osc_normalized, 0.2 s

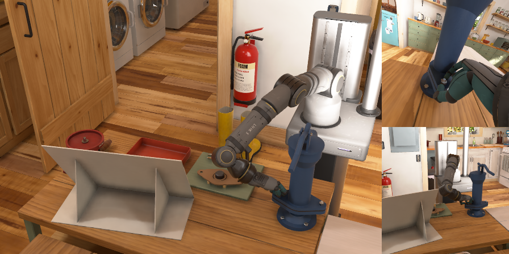R 508 -39 74, -42 32 -85, 33 93 18, 11, tips 17 21 89, 15 53 92, 6 37 54. Base. Camera 1649 198 1035, -77 -36 -53, -41 91 -2

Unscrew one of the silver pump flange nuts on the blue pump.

[-0.004, -0.007, 0.002, -0.124, -0.042, -0.423, 0.68, -0.009, -0.010, 0.001, 0.000, 0.000, 0.000, 0.000, 0.000, 0.000, 0.000, 0.000, 0.000]
